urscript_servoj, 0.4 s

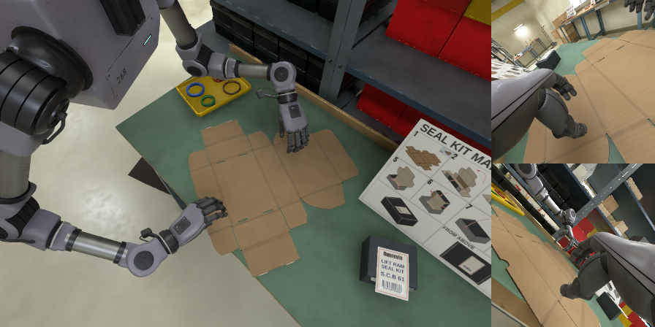R joints -38 24 99 -60 52 50, 258 -182 81, 46 50 -74, 28 71 65, 50, tips 15 14 124, 23 79 126, 5 79 125, -14 80 122, -35 80 109. L joints -1 13 95 -128 73 123, 416 129 66, -2 -15 -99, -58 81 -12, 60, tips 15 -9 124, 24 -84 125, 5 -84 125, -14 -84 122, -36 -85 110. Torso joints 588. Base. Camera 475 -432 841, -19 49 -85, 96 26 -6
servoj([-0.6713, 0.4116, 1.7330, -1.0434, 0.9143, 0.8721]) # right
rq_move(122) # right
set_thumb([0.015, 0.014, 0.124]) # right
set_index([0.023, 0.079, 0.126]) # right
set_middle([0.005, 0.079, 0.125]) # right
set_ring([-0.014, 0.080, 0.122]) # right
set_little([-0.035, 0.080, 0.109]) # right
servoj([-0.0157, 0.2234, 1.6579, -2.2353, 1.2695, 2.1553]) # left
rq_move(96) # left
set_thumb([0.015, -0.009, 0.124]) # left
set_index([0.024, -0.084, 0.125]) # left
set_middle([0.005, -0.084, 0.125]) # left
set_ring([-0.014, -0.084, 0.122]) # left
set_little([-0.036, -0.085, 0.110]) # left
set_torso([0.588])
set_base([0.000, 0.000, 0.0000])

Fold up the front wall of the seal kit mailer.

servoj([-0.8308, 0.2104, 1.7399, -0.8457, 0.9288, 0.6603]) # right
rq_move(121) # right
set_thumb([0.016, 0.014, 0.124]) # right
set_middle([0.005, 0.080, 0.125]) # right
set_ring([-0.014, 0.079, 0.122]) # right
servoj([-0.0551, 0.0330, 1.7358, -2.4316, 1.5631, 2.0239]) # left
set_index([0.023, -0.084, 0.125]) # left
set_base([0.000, 0.000, -0.0002])
